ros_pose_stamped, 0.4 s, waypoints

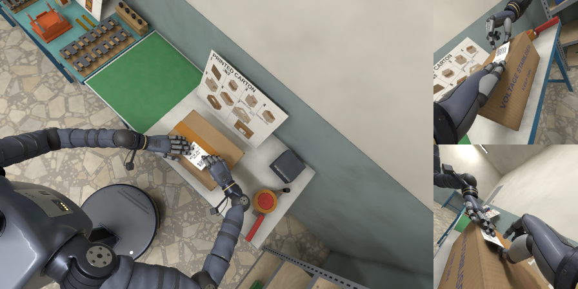R 524 -279 1022, 28 71 -65, 22 61 76, 12, tips 15 27 124, 15 64 126, 7 44 72, -10 41 64, -22 40 58. L 477 -129 949, 17 -24 -95, -54 79 -30, 31, tips 55 -104 74, 27 -144 96, 5 -155 99, -17 -145 97, -40 -123 85. Base. Camera 314 -335 1969, 30 6 -95, 56 -82 13
right_pose: {position: {x: 0.5241, y: -0.2786, z: 1.0217}, orientation: {x: 0.162, y: 0.894, z: 0.410, w: 0.085}}
right_gripper: {position: 0.0118}
right_thumb: {thumb_x: 0.0150, thumb_y: 0.0273, thumb_z: 0.1240}
right_index: {index_x: 0.0151, index_y: 0.0644, index_z: 0.1256}
right_middle: {middle_x: 0.0067, middle_y: 0.0438, middle_z: 0.0716}
right_ring: {ring_x: -0.0098, ring_y: 0.0409, ring_z: 0.0642}
right_little: {little_x: -0.0217, little_y: 0.0396, little_z: 0.0583}
left_pose: {position: {x: 0.4769, y: -0.1291, z: 0.9491}, orientation: {x: -0.293, y: 0.944, z: -0.143, w: 0.047}}
left_gripper: {position: 0.0310}
left_thumb: {thumb_x: 0.0554, thumb_y: -0.1037, thumb_z: 0.0743}
left_index: {index_x: 0.0271, index_y: -0.1441, index_z: 0.0956}
left_middle: {middle_x: 0.0048, middle_y: -0.1553, middle_z: 0.0994}
left_ring: {ring_x: -0.0171, ring_y: -0.1452, ring_z: 0.0967}
left_little: {little_x: -0.0399, little_y: -0.1228, little_z: 0.0850}
base: {forward: 0.0000, left: 0.0000, turn_left: 0.000}

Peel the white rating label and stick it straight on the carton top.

right_pose: {position: {x: 0.5199, y: -0.3126, z: 1.0236}, orientation: {x: 0.162, y: 0.894, z: 0.410, w: 0.084}}
right_gripper: {position: 0.0156}
right_thumb: {thumb_x: 0.0154, thumb_y: 0.0239, thumb_z: 0.1249}
right_index: {index_x: 0.0149, index_y: 0.0643, index_z: 0.1256}
right_middle: {middle_x: 0.0065, middle_y: 0.0439, middle_z: 0.0742}
right_ring: {ring_x: -0.0098, ring_y: 0.0399, ring_z: 0.0658}
right_little: {little_x: -0.0207, little_y: 0.0396, little_z: 0.0593}
left_pose: {position: {x: 0.4726, y: -0.1459, z: 0.9398}, orientation: {x: -0.288, y: 0.950, z: -0.116, w: 0.037}}
left_gripper: {position: 0.0146}
left_thumb: {thumb_x: 0.0549, thumb_y: -0.1037, thumb_z: 0.0747}
left_index: {index_x: 0.0270, index_y: -0.1376, index_z: 0.1031}
left_middle: {middle_x: 0.0078, middle_y: -0.1463, middle_z: 0.1094}
left_ring: {ring_x: -0.0163, ring_y: -0.1413, ring_z: 0.1015}
base: {forward: 0.0000, left: 0.0000, turn_left: 0.002}
